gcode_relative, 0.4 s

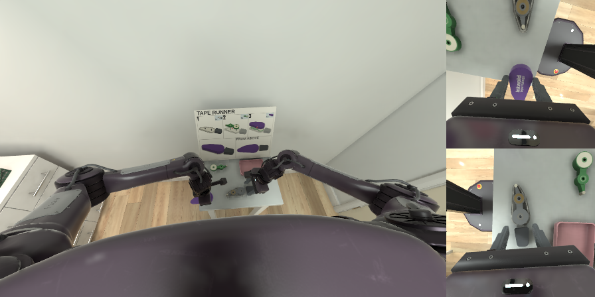R 345 -158 49, -3 37 -93, 100 9 0, 50. L 319 55 65, 0 0 -100, -100 -9 0, 51. Base. Head -6 57. Camera 124 -8 790, 53 -5 -84, -10 -99 0

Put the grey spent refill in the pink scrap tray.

T1 G91 G1 X-2.5 Y26.3 Z1.0 A-14.8 B-1.2 C0.5 S49.9
T2 G91 G1 X0.0 Y0.0 Z0.0 A0.0 B0.0 C0.0 S37.5
